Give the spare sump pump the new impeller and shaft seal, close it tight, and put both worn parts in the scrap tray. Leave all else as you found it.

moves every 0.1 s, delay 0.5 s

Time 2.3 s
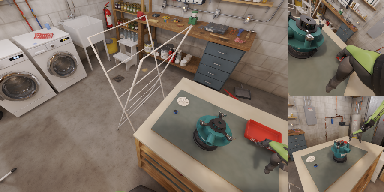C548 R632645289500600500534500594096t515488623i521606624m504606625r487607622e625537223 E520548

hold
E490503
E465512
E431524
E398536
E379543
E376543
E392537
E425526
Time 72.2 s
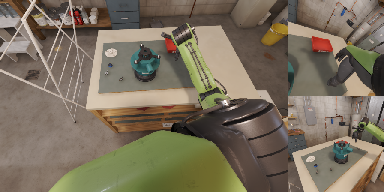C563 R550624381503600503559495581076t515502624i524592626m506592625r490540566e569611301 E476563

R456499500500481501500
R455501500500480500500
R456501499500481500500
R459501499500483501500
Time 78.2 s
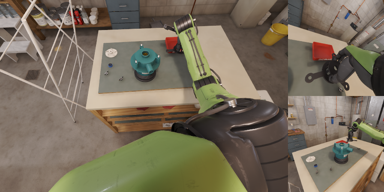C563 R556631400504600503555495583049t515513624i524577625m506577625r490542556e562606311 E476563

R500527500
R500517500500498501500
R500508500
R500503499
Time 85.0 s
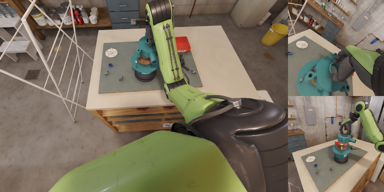C563 R509602379500600504501496600038t516517624i524569625m505570625r490542556e534610312 E476563

R546504488505517497500
R541512490502517498500
R528525494496516501500
R514537498492514504500
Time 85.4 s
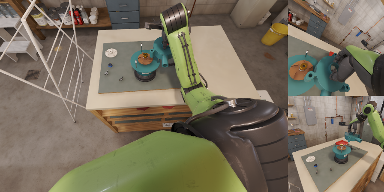C563 R529602374504599512525488596038t516517624i524569625m505570625r490542556e552611308 E476563

R504545500491509505500
R500547500494504504500t502542485i497478493r500501500
R500549499497499503500
R500551498499495502500
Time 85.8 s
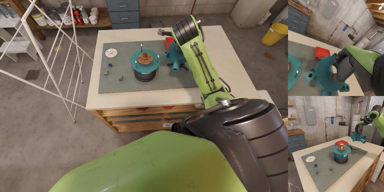C563 R547606370511598516547481587038t516517624i524569625m505570625r490542556e571609302 E476563

R500550499499493502500
R499548500499493502500
R498540500500493502500
R498532499500494501500
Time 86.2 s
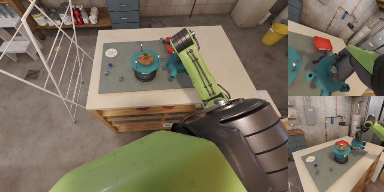C563 R549625370506600504557493582038t515517624i523569625m505570625r490543556e572612295 E476563

R499520499500496501500
R499511499
R499503499
R498500499
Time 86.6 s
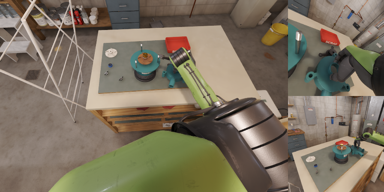C563 R549647370503600503549496587038t515517624i523569625m505570625r490543556e573617285 E476563

hold
hold
R500500499t502533491i499483495m500483494
Rt500512499i500494499m500494499
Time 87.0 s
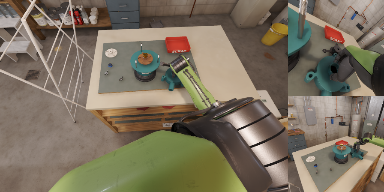C563 R549655370502600503545496589038t515517624i523569625m505570625r490543556e573619281 E476563

Rt500499500i500501500m500501500
R500498500t500498500i499502500m500502500
R500492500500502500500t500498500i499503500m500503500
R499483500500503500500t500497500i499504500m500504500
R496472500500503499500t501495500i500508500m500507500r500498504
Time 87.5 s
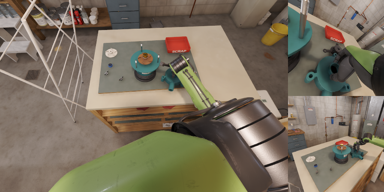C563 R549656370501600503545497589038t514517624i523569625m505571625r490543556e573619281 E476563

R493464501501502499500t501498500i501506500m501505500r500499505
R489457502501500499500t501501500r500499505
R485452503501498498500t500503500r500499505
R481452504501495499500r500499505
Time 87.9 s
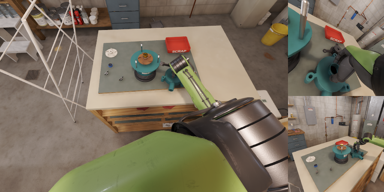C563 R549654370501600503546497589044t514514625i523572626m505573626r490543556e573619282 E476563

R477455505502492499500
R472463506502488499500r500499502
R467471507502484499500
R464481507502483500500
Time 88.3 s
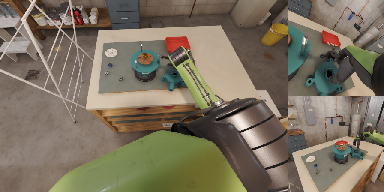C563 R546640370503600504548495587053t515511625i523579626m506579626r490542561e572617287 E476563

R463489507503482500500
R462495508503482500500
R462497508503483500500
R464498507503485500500
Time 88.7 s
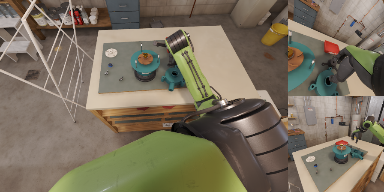C563 R537622372504600507538492592051t515513625i523579626m506580626r490541566e564616296 E476563

R469498506503487500500
R481499504
R493499501501497501500
R499500499
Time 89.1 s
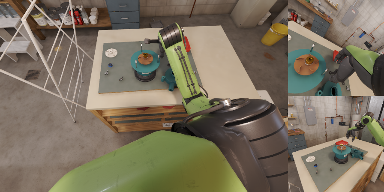C563 R522616376502599512513488598051t515513625i523579626m506580626r490540566e552617300 E476563

hold
R500500500500500500500i500501500
Rt516507500i501510500m500505501r500500501
Rt542529493i502527496m500518502r500499515
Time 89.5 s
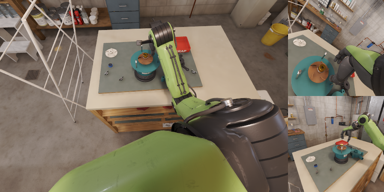C563 R510615379500599515496485599051t515513625i523579626m506580626r490540566e543619300 E476563

R500500500t552552477i503547484m499551493r497525547
Rt535566461i502544479m498557484r493577546
Rt502563456i501531480m498544480r493597516
Rt485540471r496577482
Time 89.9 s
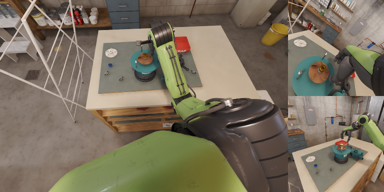C563 R510615378499599516495484599051t515513625i523579626m506580626r490540566e542619300 E476563

Rt487515491i500507493m500510491r499526486
Rt495500502i496493507m500498501r500505495
Rt496486510i491463524m499456519r501480512
Rt488472513i491430527m500410504r504431512
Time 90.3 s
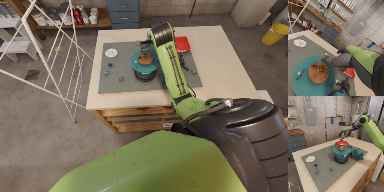C563 R510615379499599516495484599049t573563603i526626612m505628621r487567616e542619300 E476563

Rt476461507i495427514m502408465r507407478
Rt469458495i500447500m502445454r506430453
Rt477471492i501474496r503474454
Rt487483496m501497491r501497479
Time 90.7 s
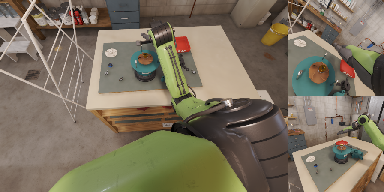C563 R510615379499599516495484599028t560600577i525639602m504649607r483638604e542619300 E476563

Rt496497497m501499494r500500493
R500503500t498498499m500500495
R500515500i500498499
R500527500500499500500t499499499
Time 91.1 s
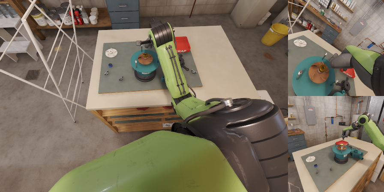C563 R510615378499599516495484599000t535561587i517558627m506546587r489543588e542619300 E476563

R500527500t499499499
R498519499500498500500i500499500
R492510498500497500500i500501500
R486505499500495500500
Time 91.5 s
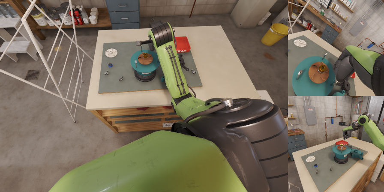C563 R510615379499599516495484599000t523545581i517549625m506543576r490540567e542619300 E476563

R487501505500496500500
R490500511i500502501
R491499515t500501500i500502501
R490499518501499500500i499503501
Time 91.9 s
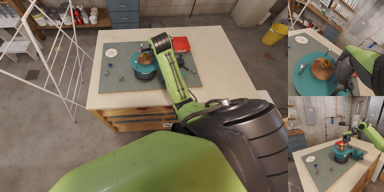C563 R510625378499599515493485599000t521544580i517548624m506543575r490540567e544622294 E476563

R486499520501499500500i499507503
R487499519i498509504
R503500510500503500500i499506502
R522499500500507500500i500502501
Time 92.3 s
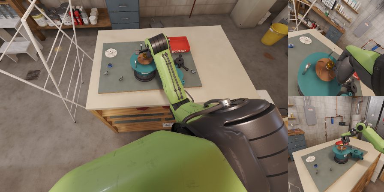C563 R505626380498599515489485598000t521543581i518542622m506543575r490540567e539622295 E476563

R525498482i500501500
R515499470i500498499
R497500475500498500500
R486500490500495500500
